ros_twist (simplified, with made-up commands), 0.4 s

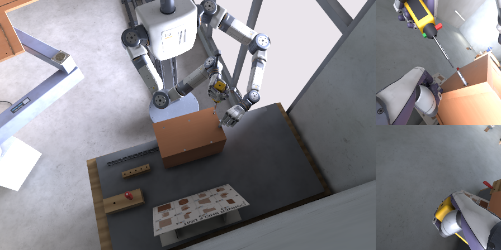R 610 18 461, 97 23 10, 20 -96 18, 0, tips 24 50 100, 19 49 118, 6 30 85, -8 26 86, -22 38 100. L 635 1 224, 20 -76 -62, -24 57 -78, 0, tips 21 -44 80, 17 -51 125, 6 -44 74, -10 -40 66, -22 -38 59. Base. Camera 1052 -409 1412, -38 20 -90, 46 89 0

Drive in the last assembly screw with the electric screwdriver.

right_twist: {linear: {x: -0.004, y: 0.000, z: -0.001}, angular: {x: 0.00, y: 0.00, z: 0.00}}
right_gripper: {position: 0.000}
right_thumb: {thumb_x: 0.000, thumb_y: 0.000, thumb_z: 0.000}
right_index: {index_x: 0.000, index_y: 0.000, index_z: 0.000}
right_middle: {middle_x: 0.000, middle_y: 0.000, middle_z: 0.000}
right_ring: {ring_x: 0.000, ring_y: 0.000, ring_z: 0.000}
right_little: {little_x: 0.000, little_y: 0.000, little_z: 0.000}
left_twist: {linear: {x: 0.000, y: 0.000, z: 0.000}, angular: {x: 0.00, y: 0.00, z: 0.00}}
left_gripper: {position: 0.000}
left_thumb: {thumb_x: 0.000, thumb_y: 0.000, thumb_z: 0.000}
left_index: {index_x: 0.000, index_y: 0.000, index_z: 0.000}
left_middle: {middle_x: 0.000, middle_y: 0.000, middle_z: 0.000}
left_ring: {ring_x: 0.000, ring_y: 0.000, ring_z: 0.000}
left_little: {little_x: 0.000, little_y: 0.000, little_z: 0.000}
cmd_vel: {linear: {x: 0.000, y: 0.000}, angular: {z: 0.000}}
